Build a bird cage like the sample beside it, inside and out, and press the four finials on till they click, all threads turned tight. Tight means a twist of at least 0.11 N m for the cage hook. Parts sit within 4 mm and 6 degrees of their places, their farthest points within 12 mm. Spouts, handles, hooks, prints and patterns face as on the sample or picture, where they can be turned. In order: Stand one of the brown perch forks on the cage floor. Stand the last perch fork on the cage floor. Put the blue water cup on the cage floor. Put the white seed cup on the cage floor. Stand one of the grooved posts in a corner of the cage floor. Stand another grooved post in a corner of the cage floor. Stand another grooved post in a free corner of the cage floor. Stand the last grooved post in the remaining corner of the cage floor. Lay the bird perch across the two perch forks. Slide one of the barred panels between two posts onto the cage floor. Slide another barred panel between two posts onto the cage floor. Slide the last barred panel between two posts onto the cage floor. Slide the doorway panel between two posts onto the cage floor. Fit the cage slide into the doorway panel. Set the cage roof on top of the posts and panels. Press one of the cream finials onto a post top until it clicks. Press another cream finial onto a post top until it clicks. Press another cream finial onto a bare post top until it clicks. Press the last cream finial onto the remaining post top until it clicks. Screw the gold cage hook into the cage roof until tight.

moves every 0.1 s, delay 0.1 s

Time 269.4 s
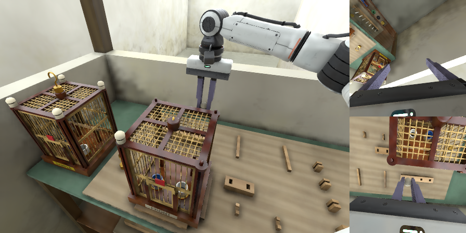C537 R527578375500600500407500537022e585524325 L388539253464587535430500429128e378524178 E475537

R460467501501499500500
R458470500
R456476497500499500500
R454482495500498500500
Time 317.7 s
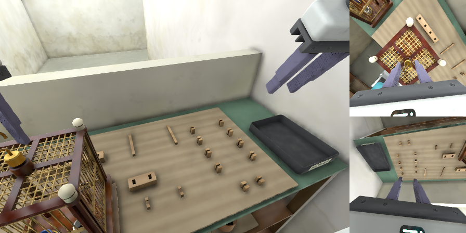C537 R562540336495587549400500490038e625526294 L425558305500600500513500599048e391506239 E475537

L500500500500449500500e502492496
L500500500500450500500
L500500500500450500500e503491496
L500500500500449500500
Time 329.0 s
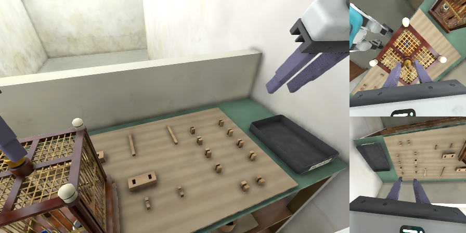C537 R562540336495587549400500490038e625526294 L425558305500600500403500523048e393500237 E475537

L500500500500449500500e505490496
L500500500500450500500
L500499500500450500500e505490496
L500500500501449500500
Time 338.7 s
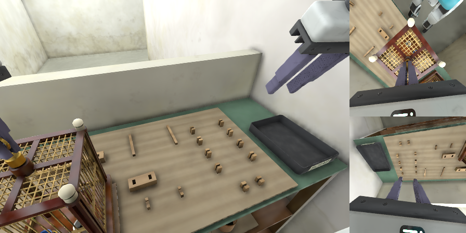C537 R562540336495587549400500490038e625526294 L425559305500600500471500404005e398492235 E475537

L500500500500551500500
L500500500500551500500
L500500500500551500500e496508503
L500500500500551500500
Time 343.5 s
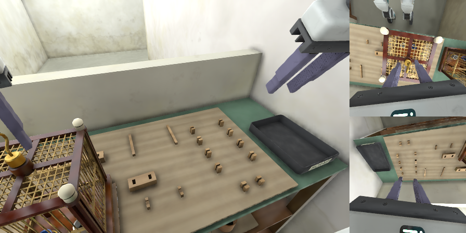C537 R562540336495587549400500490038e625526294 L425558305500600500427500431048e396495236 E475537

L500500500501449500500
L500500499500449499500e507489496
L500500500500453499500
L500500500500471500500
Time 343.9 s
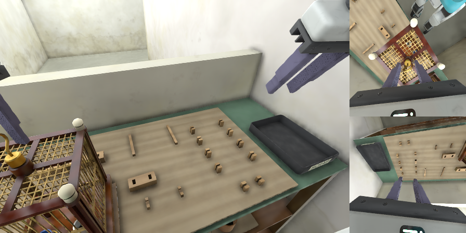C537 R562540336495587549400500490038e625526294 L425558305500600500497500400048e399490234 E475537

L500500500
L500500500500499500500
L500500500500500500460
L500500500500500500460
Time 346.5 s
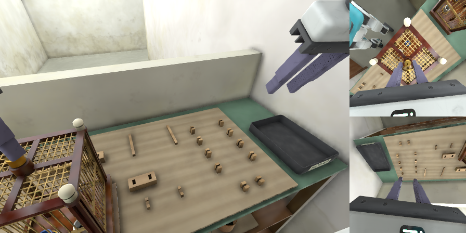C537 R562540336495587549400500490038e625526294 L425558305500600500408500538035e393501237 E475537

L500500500500551501500
L500500500500551501500e498507503
L500500500500551500500
L500500500500551500500e498506502
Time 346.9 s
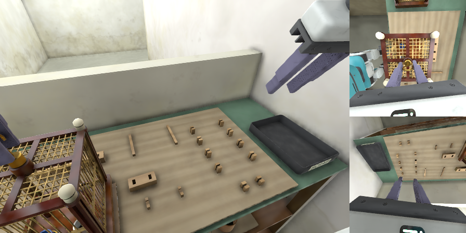C537 R562540336495587549400500490038e625526294 L425558305500600500462500592035e392504239 E475537

L500500500500551500500
L500500500500551500500
L500499500500551500500e499506502
L500499500500551500500
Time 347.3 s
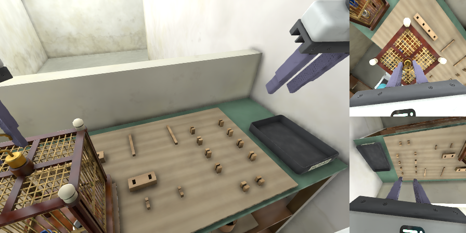C537 R562540336495587549400500490038e625526294 L425559305500600500539500592035e391508240 E475537

L501499500500551500500
L501500500500551500500e499505502
L500500500500547500513
L500499500500529500500
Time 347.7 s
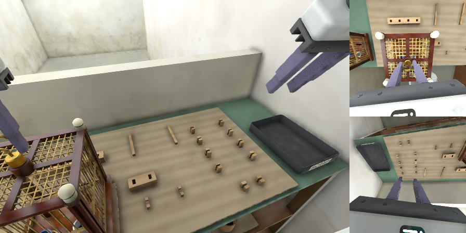C537 R562540336495587549400500490038e625526294 L425558305500600500592500538035e390511241 E475537

hold
hold
L500500500500496500500
L500501500500478500500
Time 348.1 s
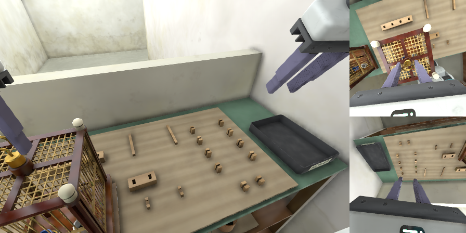C537 R562540336495587549400500490038e625526294 L425558305500600500597500523048e390512242 E475537

L500501500500459500500e500494496
L500500500500451500500
L500499500500449500500e501492496
L500500500500449500500
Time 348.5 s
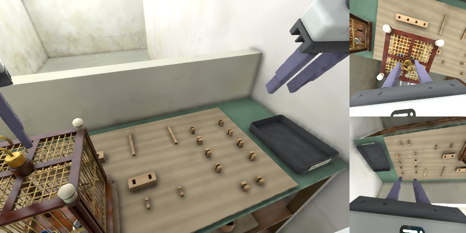C537 R562540336495587549400500490038e625526294 L425558305500600500566500575048e390510241 E475537

L500500500500449500500
L500500500500449500500e502492496
L500500500500449500500
L500500500500449500500
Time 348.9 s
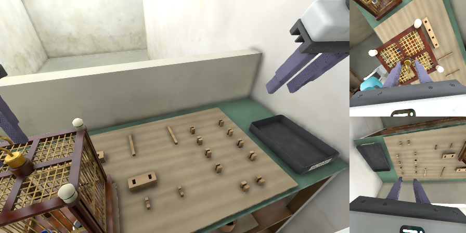C537 R562540336495587549400500490038e625526294 L425558305500600500493500600048e391506240 E475537

L500500500500449500500e502491496
L500500500500450500500
L500500500500450500500
L500500500500449500500e503491496
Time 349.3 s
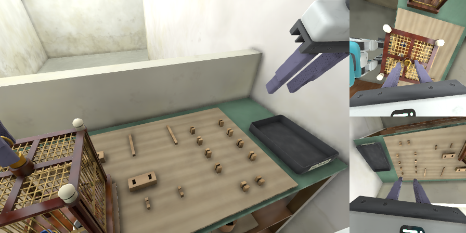C537 R562540336495587549400500490038e625526294 L425559305500600500425500566048e392503238 E475537

L500500500500449500500
L500499500500449500500
L500500500500449500500e504490496
L500500500500449500500
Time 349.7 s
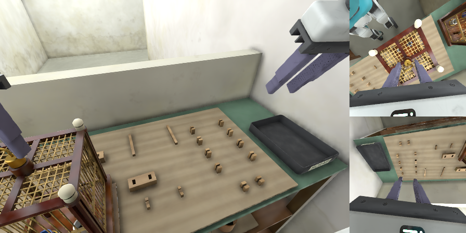C537 R562540336495587549400500490038e625526294 L425558305500600500400500503048e393500237 E475537

L501500500500450500500
L500500500500450500500e505490496
L500500500501449500500
L500500500501449500500e506489496
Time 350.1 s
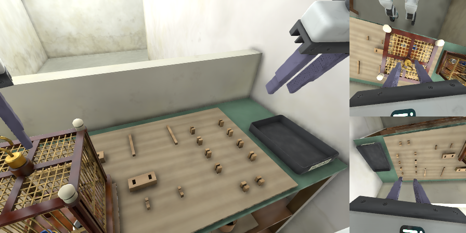C537 R562540336495587549400500490038e625526294 L425559305500600500434500425048e396495236 E475537

L500500500500449499500
L500499500500449499500e508489497
L500500500500453500500
L500500500500471500500
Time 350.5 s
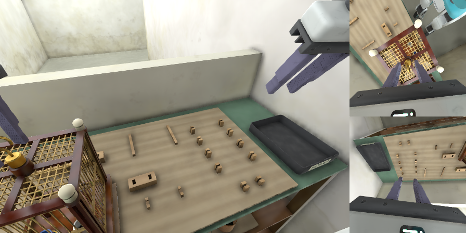C537 R562540336495587549400500490038e625526294 L425558305500600500506500400048e399490234 E475537

L500500500
L499500500500499500500
L500500500500500500460
L500500500500500500460
L500500500500500500460
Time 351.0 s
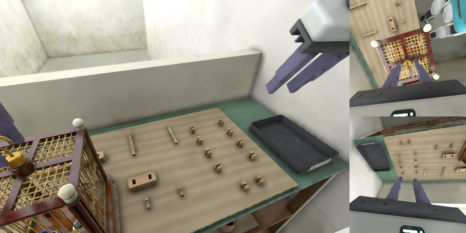C537 R562540336495587549400500490038e625526294 L425558305500600500523500403048e400489234 E475537

hold
L500500500500501500460
L500500500500501500477
hold
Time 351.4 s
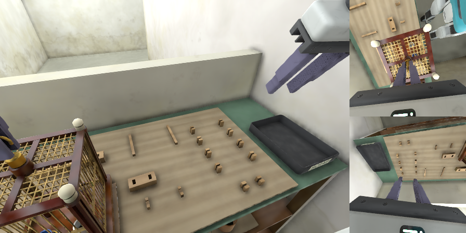C537 R562540336495587549400500490038e625526294 L425558305500600500523500403005e400489234 E475537

hold
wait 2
L500500500500523500500
L500500500500546500500e494509502
L500500500500553500500
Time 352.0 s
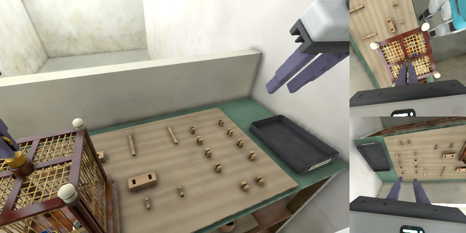C537 R562540336495587549400500490038e625526294 L425558305500600500508500400005e399490234 E475537

L500500500500553500500
L500500500500554500500e494509503
L500500500500554500500
L501500500500554500500
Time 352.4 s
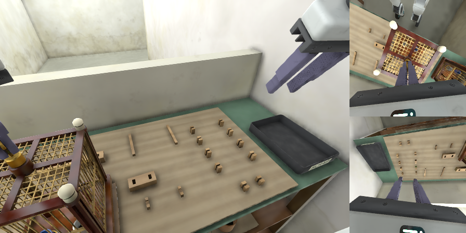C537 R562540336495587549400500490038e625526294 L425558305500600500432500426005e396495235 E475537

L500500500500554500500e495509503
L500500500500553500500
L500500500500554500500
L500500500500554500500e497508502
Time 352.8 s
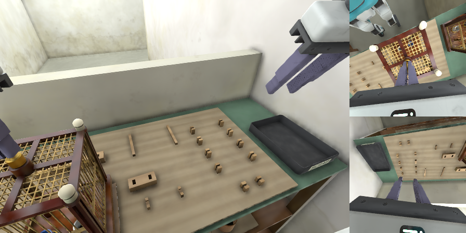C537 R562540336495587549400500490038e625526294 L425559305500600500400500500005e393500237 E475537

L500500500500550500500
L500500500500531500500
hold
L500499500500501500500
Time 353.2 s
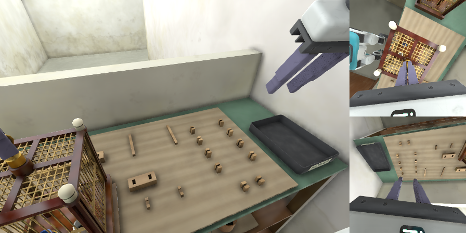C537 R562540336495587549400500490038e625526294 L425558305500600500422500563005e392503238 E475537

hold
L501499500500502500500
L501500500500514500500
L500500500500525500500
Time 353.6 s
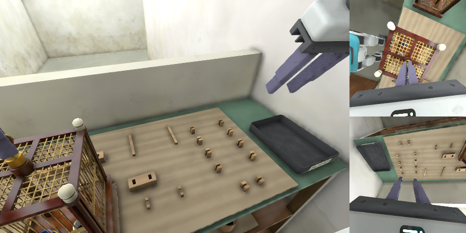C537 R562540336495587549400500490038e625526294 L425558305500600500424500565005e392503238 E475537

L500500499500524500500e499501500
L500500499500518500500
L500499500500516500500
L500499500500515500500
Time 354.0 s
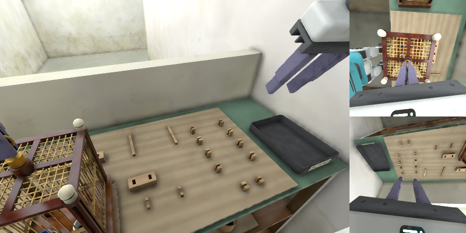C537 R562540336495587549400500490038e625526294 L425559305500600500449500586005e392504239 E475537

L500500500500510500500
hold
L500500500500502500500
L500500500500500500500
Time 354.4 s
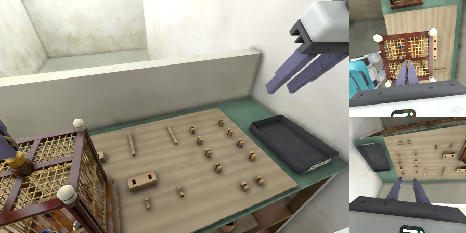C537 R562540336495587549400500490038e625526294 L425559305500600500462500593005e391505239 E475537

hold
hold
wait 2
L500500500500501500500
L500499500500503500500
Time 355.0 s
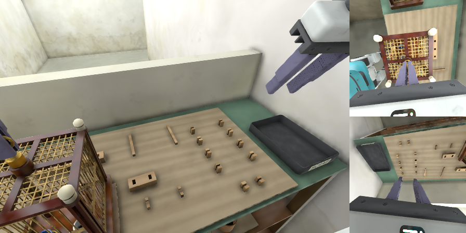C537 R562540336495587549400500490038e625526294 L425559305500600500462500593005e391505239 E475537

L500499499500504500500
L500499499500504500500
L500499500500504500500
L500499500500504500500
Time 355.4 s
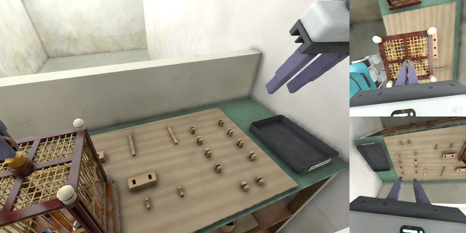C537 R562540336495587549400500490038e625526294 L425559305500600500467500594005e391505239 E475537

L500499500500503500500
hold
L500500500500500500500
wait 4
L500500500500501500500
L500499499500502500500
hold
L500499500500502500500
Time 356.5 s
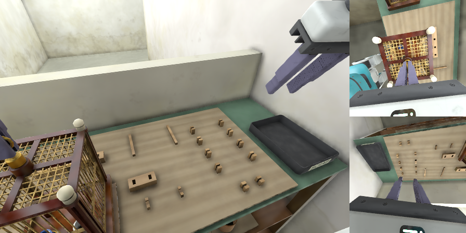C537 R562540336495587549400500490038e625526294 L425559305500600500468500595005e391506239 E475537

hold
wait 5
L500498499500499500500
L500498499500497500500
L500499500500497500500
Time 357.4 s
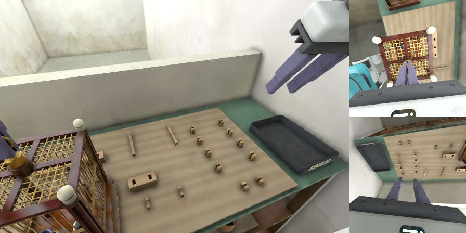C537 R562540336495587549400500490038e625526294 L425559305500600500468500595005e391506239 E475537

L500499500500499500535
hold
hold
hold
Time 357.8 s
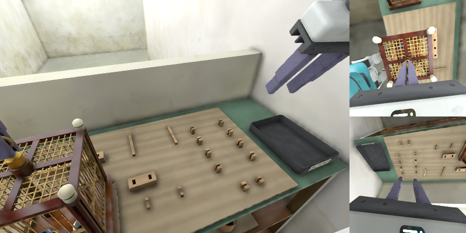C537 R562540336495587549400500490038e625526294 L425559305500600500466500594006e391506239 E475537

L500499500
hold
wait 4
L500501500
hold
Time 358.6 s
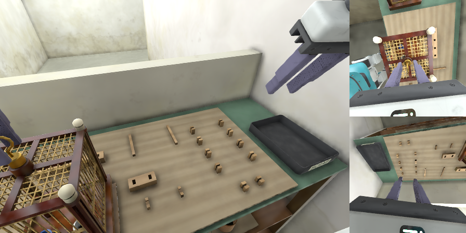C537 R562540336495587549400500490038e625526294 L425558305500600500466500594040e391506239 E475537

hold
hold
L500491500
L500480500
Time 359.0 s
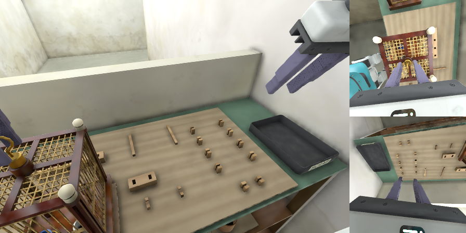C537 R562540336495587549400500490038e625526294 L425558305500600500466500594040e391506239 E475537

L500469500500499500500
L497464500501498500500
L485470503503493500500e504487494
L472480506504487499500
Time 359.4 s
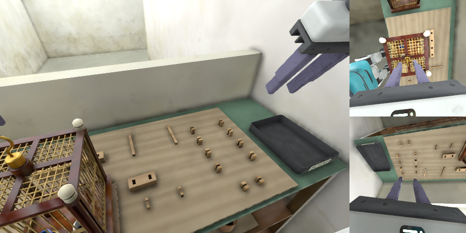C537 R562540336495587549400500490038e625526294 L423544305500600501463499593040e394501239 E475537

L466488508505483498500
L466493508505483499500
L466495508505483500500
L466496508505483499500
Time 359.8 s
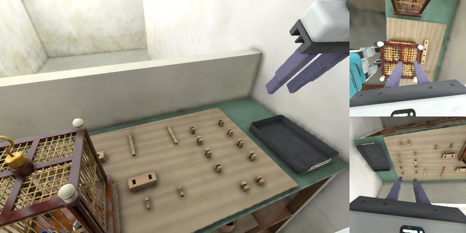C537 R562540336495587549400500490038e625526294 L409539308501600509441494581040e392500235 E475537

L466497507505483499500
L465498506505483499500e495500490
L465498505506484499500
L465499502506484500500
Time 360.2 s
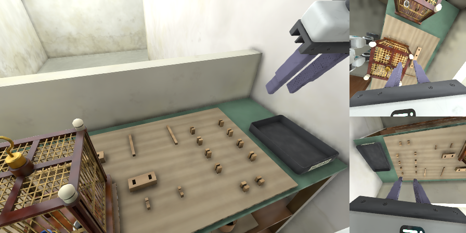C537 R562540336495587549400500490038e625526294 L393538311500599516422490562040e389501232 E475537

L466503499505483500500
L467505495505483499500
L470508489505483499500
L474511483505483499500
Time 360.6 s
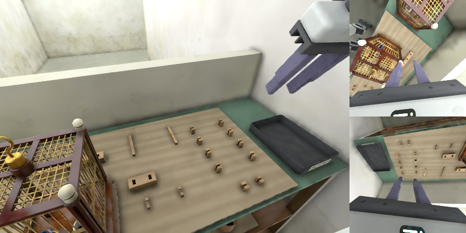C537 R562540336495587549400500490038e625526294 L378539309496597524409487538040e386504226 E475537

L482514478506484499500e486511465
L488516474506484499500
L494514471505483499500
L498511469505483499500
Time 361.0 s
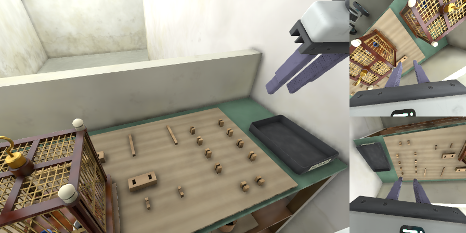C537 R562540336495587549400500490038e625526294 L371546299490595531402486512040e379509211 E475537

L502508468505484499500
L505504467504484498500
L508500468504483498500
L510497469505483498500
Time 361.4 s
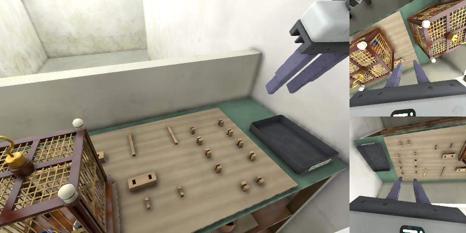C537 R562540336495587549400500490038e625526294 L372549285483592535402487485040e377517195 E475537

L512495469505484498500
L514493470504484498500
L515491471504483498500
L515490471504483498500
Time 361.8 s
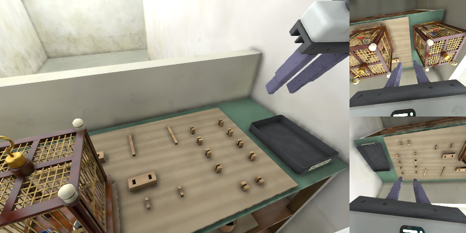C537 R562540336495587549400500490038e625526294 L378546271475590537409492460040e377523184 E475537

L515490471504484498500
L515490472504484498500
L513491476504486499500
L511493481503488499500
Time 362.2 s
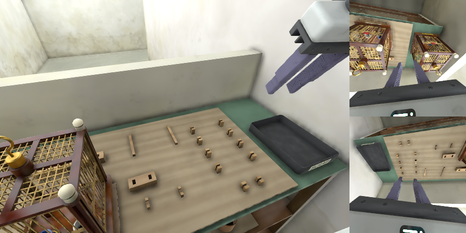C537 R562540336495587549400500490038e625526294 L383542260469587537420497440040e378525179 E475537

L508495486501492499500
L505497491500495499500
L502498496
hold
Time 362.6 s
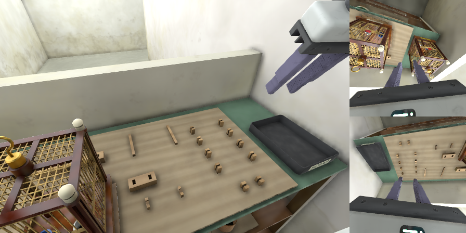C537 R562540336495587549400500490038e625526294 L387540253464586535429500429040e378525178 E475537

L500500500
hold
hold
hold
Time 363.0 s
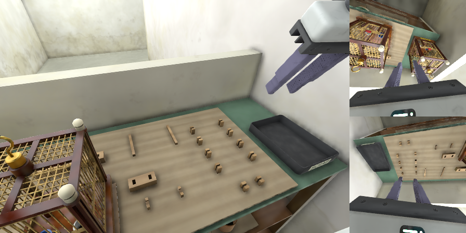C537 R562540336495587549400500490038e625526294 L387539253464587535429500429040e378525178 E475537

hold
hold
hold
hold
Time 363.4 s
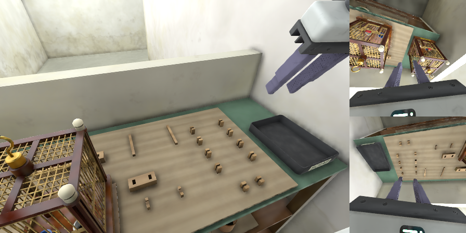C537 R562540336495587549400500490038e625526294 L387539253464587535429500429040e378525178 E475537

done
